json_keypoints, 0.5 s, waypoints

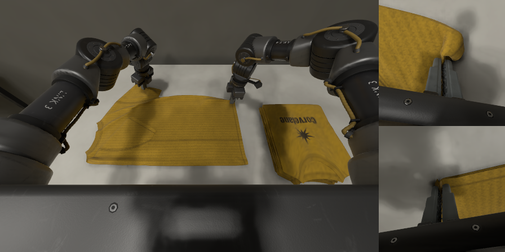R 612 -222 15, 1 0 -100, -100 0 -1, 4. L 709 251 17, 15 22 -97, 84 -55 0, 4. Base. Head 0 60. Camera 116 0 611, 50 0 -87, 0 -100 0
{"right": {"points": [610.7, -221.4, 134.8, 623.6, -222.0, 14.9, 599.4, -221.9, 14.8]}, "left": {"points": [691.2, 224.4, 132.7, 718.9, 243.9, 16.9, 698.4, 257.2, 16.8]}, "base": [0.0, 0.0, 0.000], "head": [-0.001, 1.050]}

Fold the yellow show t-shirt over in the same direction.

{"right": {"points": [590.2, -221.3, 149.7, 606.5, -221.9, 30.4, 586.5, -221.9, 29.3]}, "left": {"points": [666.5, 224.5, 167.8, 694.6, 243.4, 51.9, 672.7, 257.7, 51.8]}, "base": [0.2, 0.0, 0.001], "head": [-0.007, 1.048]}
